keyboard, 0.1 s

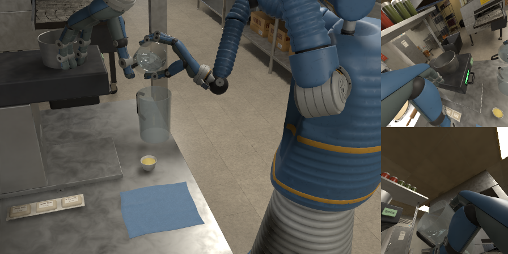R -163 611 1547, -99 16 2, -13 -89 43, 105, tips 27 3 198, 36 134 199, 7 135 199, -22 135 194. L -242 446 1067, 0 100 0, 89 0 -46, 154, tips 26 17 196, 37 -167 198, 7 -168 200, -22 -169 194. Camera 923, 1 52 85, 100 -2 0

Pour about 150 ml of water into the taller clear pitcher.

R> r2 s1 i1 x15
